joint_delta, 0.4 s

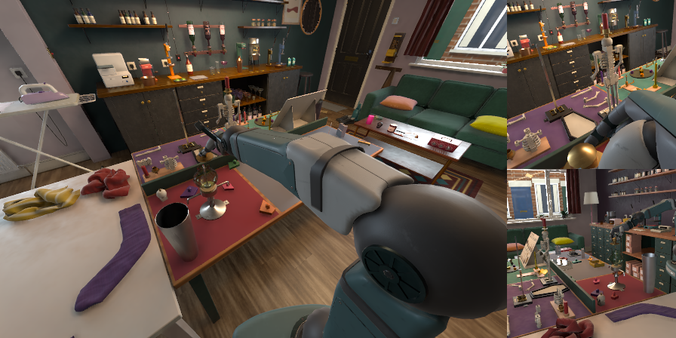R joints -23 -2 109 13 63, 575 258 1121, 29 71 -64, 92 -38 0, 16, tips 15 25 124, 15 67 125, 6 45 63. Torso joints 491. Camera 25 161 1455, 78 -11 -62, -14 -99 0

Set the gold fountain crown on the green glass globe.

R487505523471502485t501511498i502489497m500500500
